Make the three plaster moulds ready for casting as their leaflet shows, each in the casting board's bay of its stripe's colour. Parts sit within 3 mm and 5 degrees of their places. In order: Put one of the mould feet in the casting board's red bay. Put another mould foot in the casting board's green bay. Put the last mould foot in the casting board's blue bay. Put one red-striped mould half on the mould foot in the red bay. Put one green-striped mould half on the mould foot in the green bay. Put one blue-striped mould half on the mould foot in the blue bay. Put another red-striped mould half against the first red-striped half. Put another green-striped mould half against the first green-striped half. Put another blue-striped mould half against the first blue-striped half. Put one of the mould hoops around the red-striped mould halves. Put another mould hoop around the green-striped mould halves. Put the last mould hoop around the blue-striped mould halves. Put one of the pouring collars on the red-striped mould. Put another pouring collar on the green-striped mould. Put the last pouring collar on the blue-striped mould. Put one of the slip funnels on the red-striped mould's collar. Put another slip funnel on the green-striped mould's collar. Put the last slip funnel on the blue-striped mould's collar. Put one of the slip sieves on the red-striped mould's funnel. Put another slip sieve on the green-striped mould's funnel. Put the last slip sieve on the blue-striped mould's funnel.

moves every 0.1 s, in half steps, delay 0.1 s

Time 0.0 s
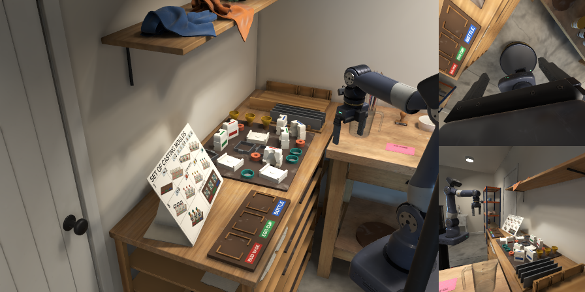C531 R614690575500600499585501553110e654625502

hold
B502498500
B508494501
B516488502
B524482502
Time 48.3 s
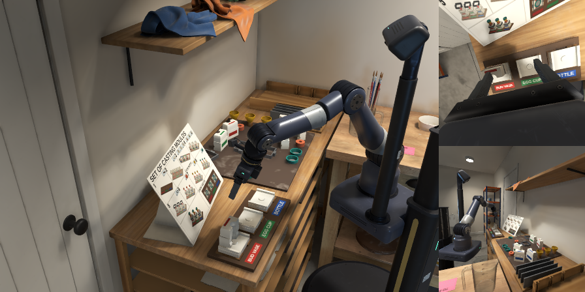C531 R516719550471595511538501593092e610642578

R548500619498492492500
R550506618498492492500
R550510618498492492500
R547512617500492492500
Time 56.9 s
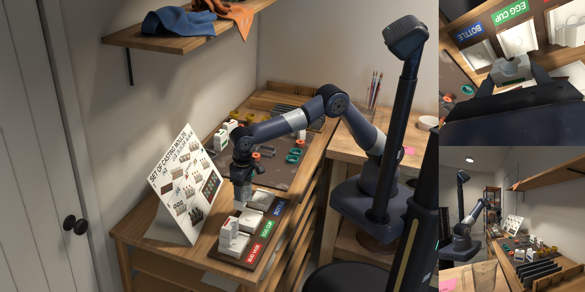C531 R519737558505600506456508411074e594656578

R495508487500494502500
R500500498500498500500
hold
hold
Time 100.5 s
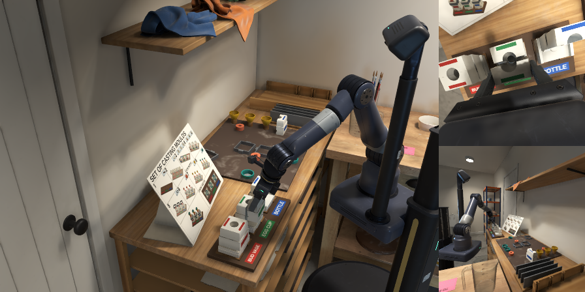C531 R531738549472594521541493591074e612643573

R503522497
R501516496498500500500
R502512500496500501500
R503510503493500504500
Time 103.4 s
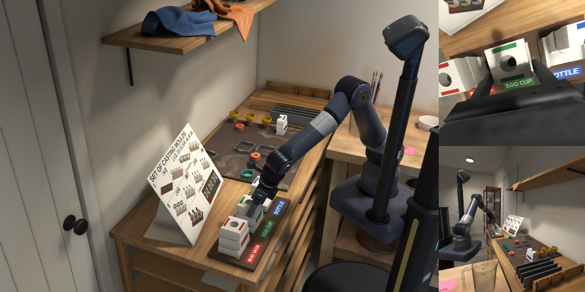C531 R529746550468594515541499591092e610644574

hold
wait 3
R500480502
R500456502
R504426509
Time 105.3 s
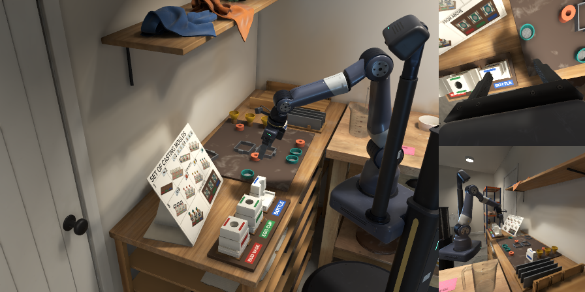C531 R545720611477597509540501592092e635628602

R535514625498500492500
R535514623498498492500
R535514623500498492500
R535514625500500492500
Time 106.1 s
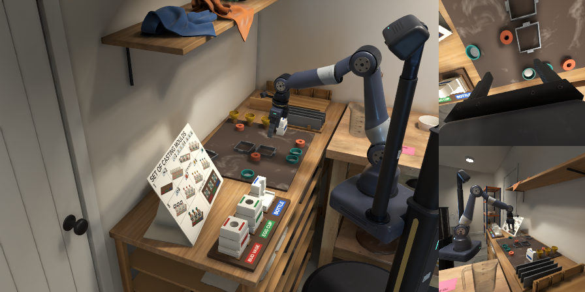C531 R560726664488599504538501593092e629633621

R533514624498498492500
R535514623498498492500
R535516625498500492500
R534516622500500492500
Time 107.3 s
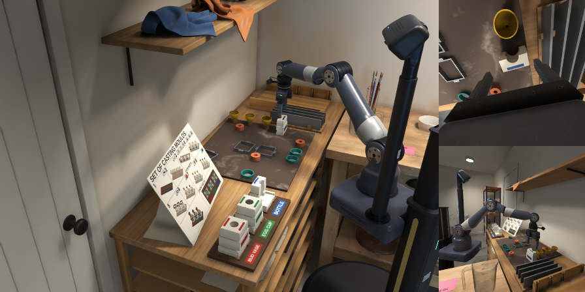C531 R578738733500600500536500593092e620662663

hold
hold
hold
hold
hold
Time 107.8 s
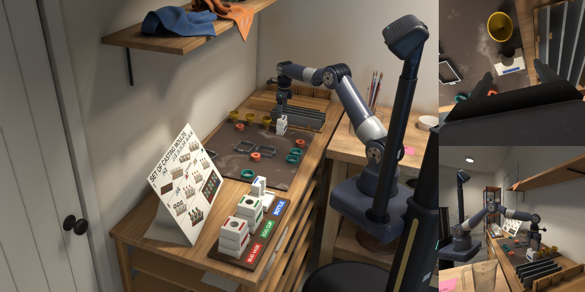C531 R578739735500600500536500593092e620663663

R501498496
hold
hold
hold
R503512493
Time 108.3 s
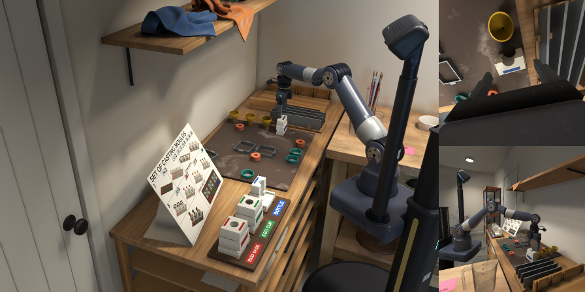C531 R578739734500600500536500593092e620663663

R503524487500498500500
R502522489
R503516495
R502520500
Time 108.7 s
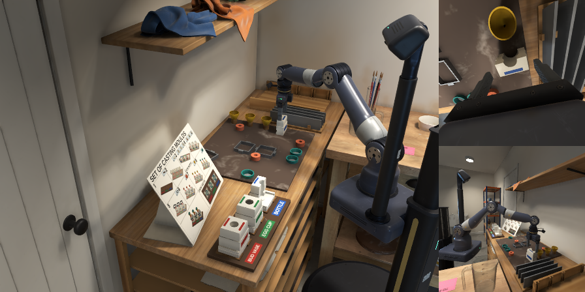C531 R579743733500600500535500594092e620663663

R502528500
R502532500
R502530500
R502520500
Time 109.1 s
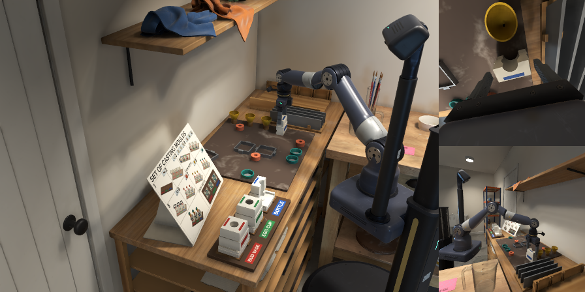C531 R579750733500600500536500593092e619665664

R502512498
hold
hold
R502498500
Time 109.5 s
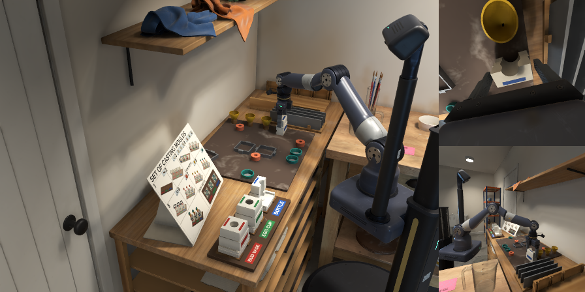C531 R579752733500600500536500593092e619665664

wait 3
R502498498500500500460
R502498498500500500460
R502498500500500500460
R502498500500500500460
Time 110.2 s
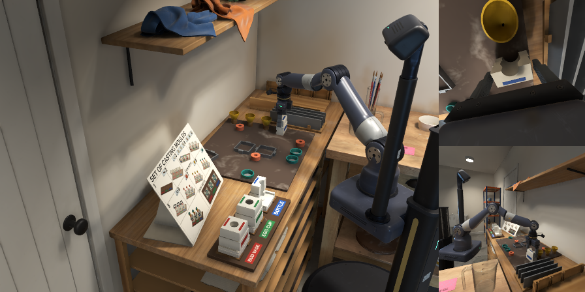C531 R579752733500600500536500593078e619665664

R502498500500500500460
R502500500500500500490
R502500500500500500490
R502500498500500500490
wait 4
R499486488
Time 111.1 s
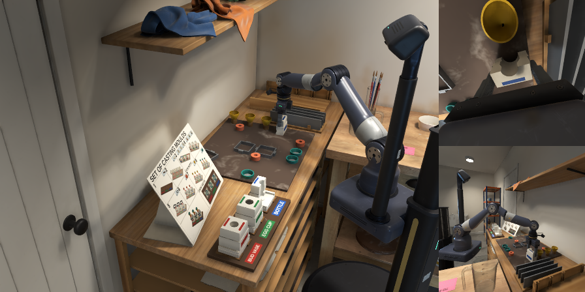C531 R579752733500600500536500593074e619665664

R496470472
R490456443502500500500
R484454417502502500500
R478458396
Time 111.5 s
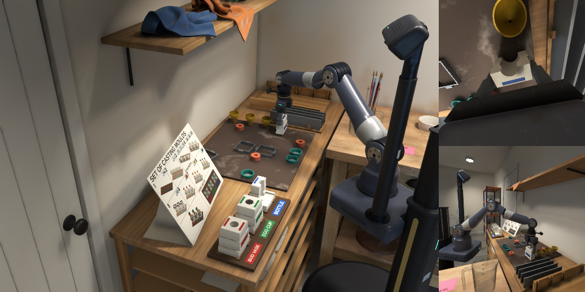C531 R577746724500600500536500593074e620655656

R478462386
R476466380500502500500
R476468380502502500500
R476472380
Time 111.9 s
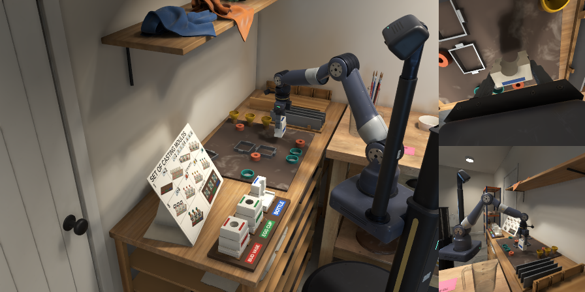C531 R571739699500600501537498593074e622643639

R478474378
R478474378500502500500
R476474376502502500500
R476474378502502498500
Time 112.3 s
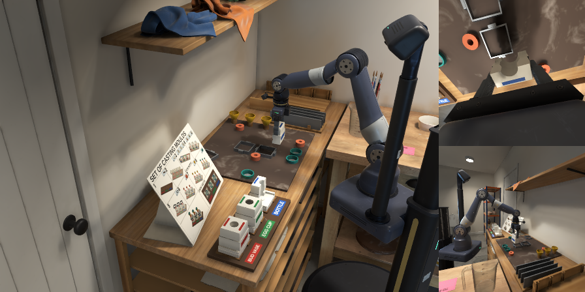C531 R566734673501600503538497592074e625635624

R476474380
R476476380500502500500
R476476378
R476474376500502500500
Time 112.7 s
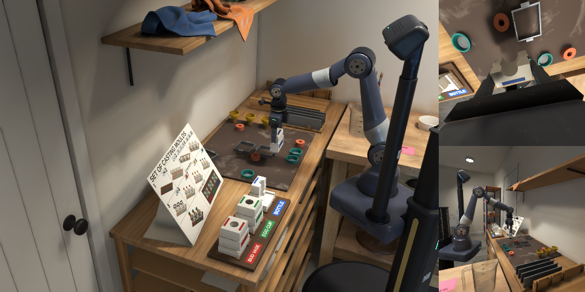C531 R561729647502600505539495592074e628631612

R476474378500502500500
R474476379500502500500
R474476379500502500500
R474476379500502500500
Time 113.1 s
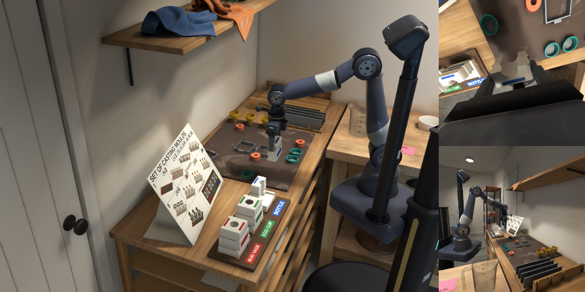C531 R555724621503600506541493591074e629630604

R476476380500502500500
R476480376500502500500
R476492378
R479520392
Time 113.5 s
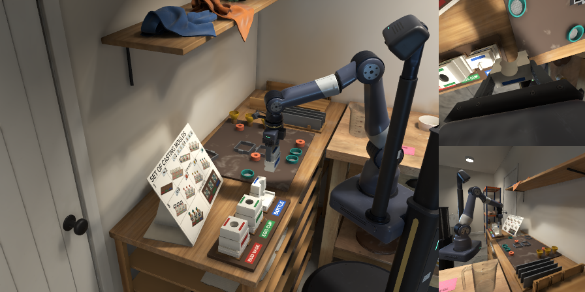C531 R550720594503600507542492591074e625632596

R481548412500502500500
R489566447
R496572480
R500558500
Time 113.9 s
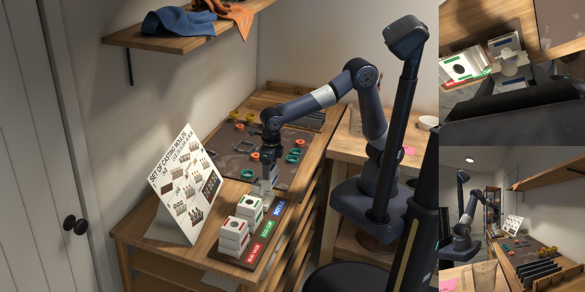C531 R546731579504600508543491590074e617636590

R500540502
R500518502
hold
hold
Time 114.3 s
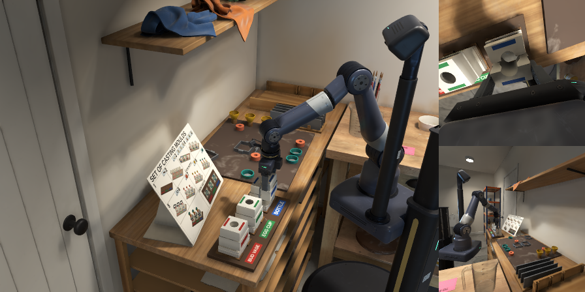C531 R546739579504600507543492590074e615637590

R502498500
hold
R502498502
hold
R502498502
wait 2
R504510499
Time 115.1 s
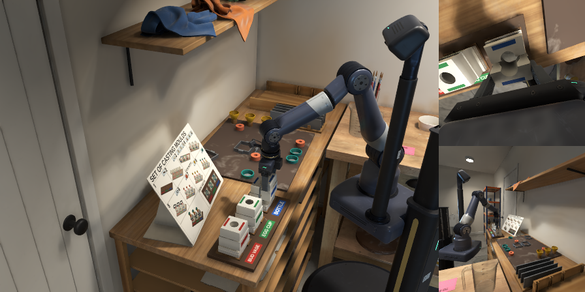C531 R546739579504600507543492590074e615637590

R505522497498498500500
R503524495
R501518496498500500500
R502514500496500501500
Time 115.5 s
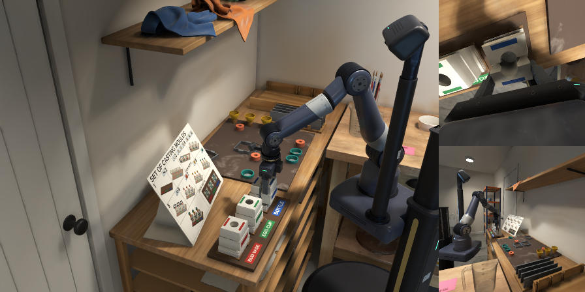C531 R546743578503600506542493590074e613638589

R503508503493500504500
R503506505493500504500
R503506505493500504500
hold
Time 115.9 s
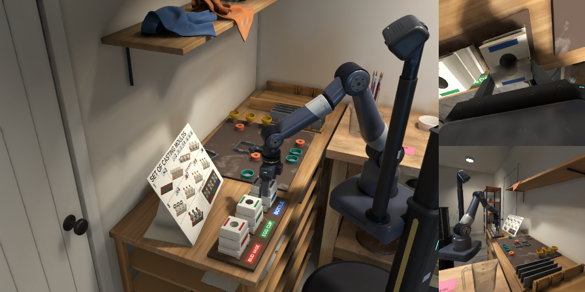C531 R547746579501600502542498591074e613638591

hold
hold
R495500503
R489500506500500502500
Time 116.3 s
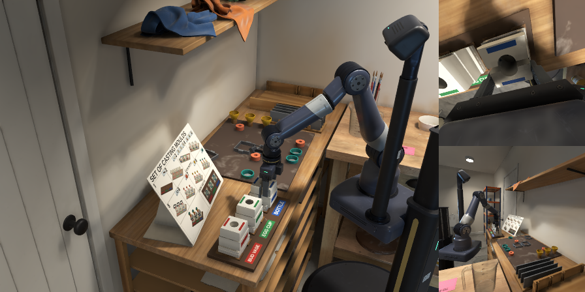C531 R547746579501600500542499591074e613638591

R489500506
R493500506
hold
R498500502
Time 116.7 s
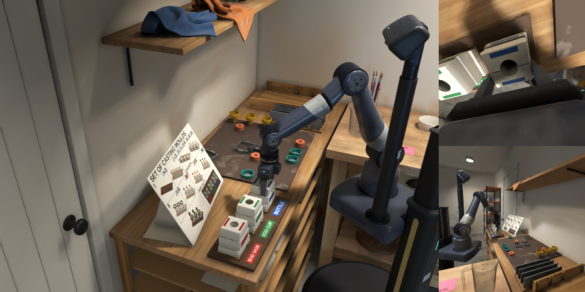C531 R545746580501600500542499591074e612639591

hold
hold
R500500502500500502518
hold
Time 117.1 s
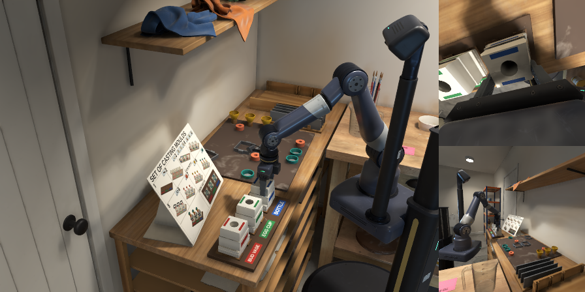C531 R544746580501600500542499591074e612639591

hold
hold
hold
hold
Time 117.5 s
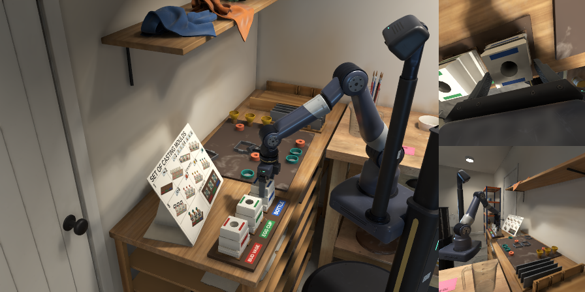C531 R544746580500600501542499591092e612639591

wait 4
R500478502
R501454504
R496426511
R486410521500502502500
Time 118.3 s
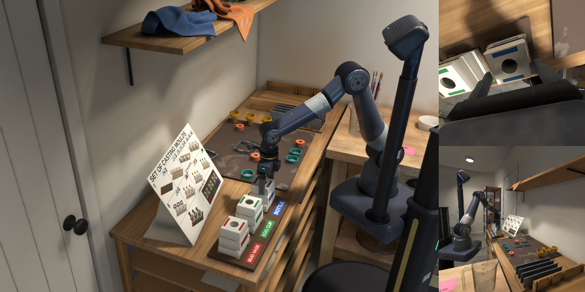C531 R544740581500600501542500591092e616636592

R464416551503504505500
R444436582504506509500
R430468603506508511500
R425494608507508513500
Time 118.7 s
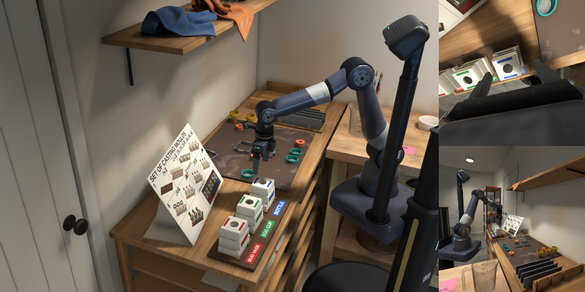C531 R535724593495600503545500589092e615636598

R423512610510510516500
R423520610510510518500
R428526605510510520500
R431530599512512520500
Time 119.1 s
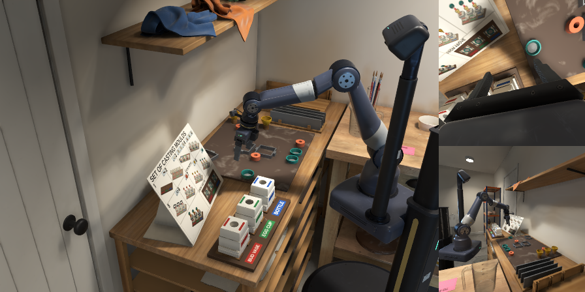C531 R518727617484598510551500586092e606642605

R430534601512512520500
R426538604512510518500
R427540606512510516500
R430542603512510516500
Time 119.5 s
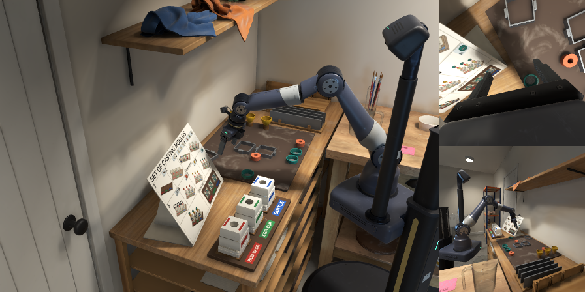C531 R503734639473594520559500581092e595653613

R432548601512508516500
R436550593509506512500
R445552579506506511500
R458550560506504509500
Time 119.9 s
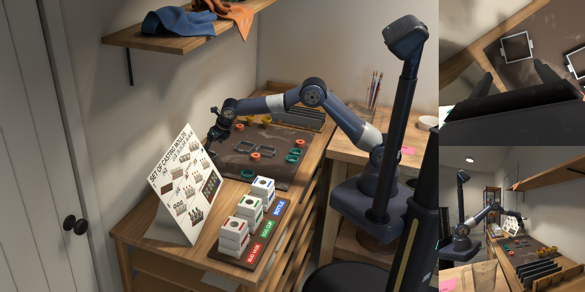C531 R488744661467590528563500577092e584669622

R475544536
R488534519
R495518505
hold
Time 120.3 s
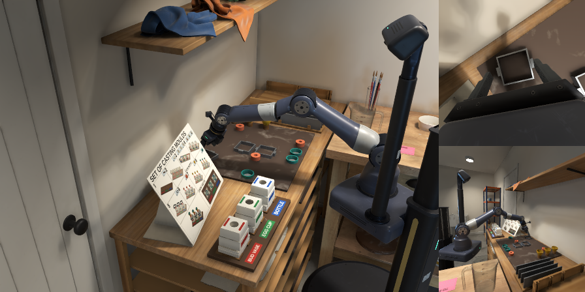C531 R483753668465589530564500577092e580677625

hold
R504498499
R502500502500502500518
R502512508
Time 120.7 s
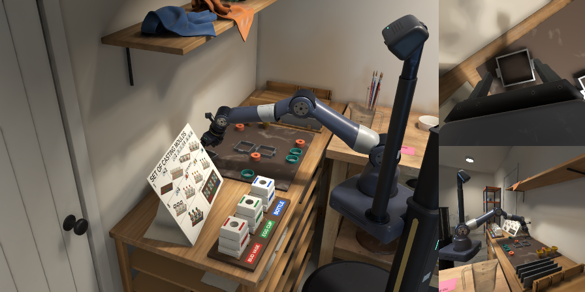C531 R483754668465589530565500576096e580677625

R499526513
R500524510
R501514504
R504518499
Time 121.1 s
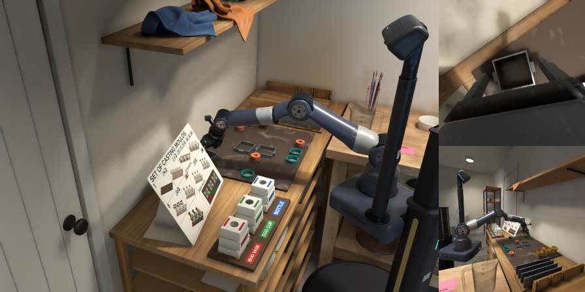C531 R482759670465589530565500576110e579680626

R504524499
R502518500
R502510500
hold
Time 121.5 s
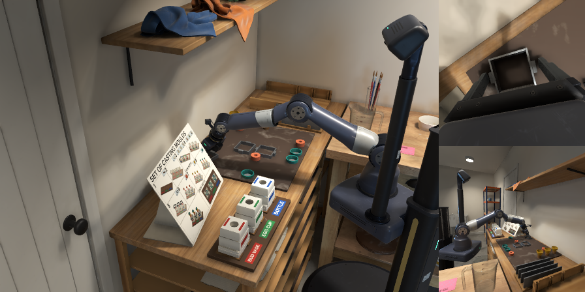C531 R482763670465589530565500576110e578682626

hold
R502498500
hold
R502498500500500502460
R504498499500500502460
R504498499500500500460
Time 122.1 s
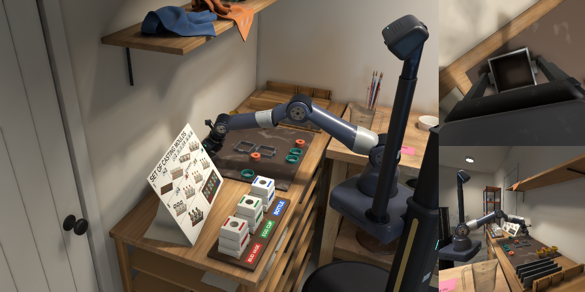C531 R482763670464588530565500576101e578682626

R502498500500500500490
R502498500500500500490
R502498500500500500490
hold
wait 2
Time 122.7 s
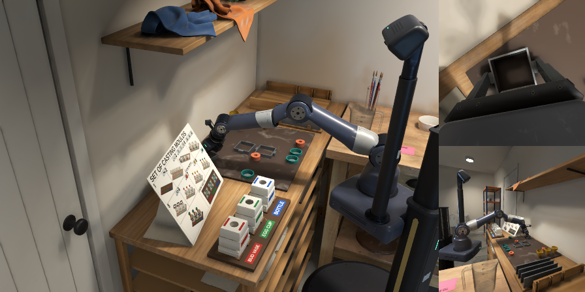C531 R482763670464588530565500576098e578682626

hold
hold
R504498499
hold
R503496497
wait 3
R502478500
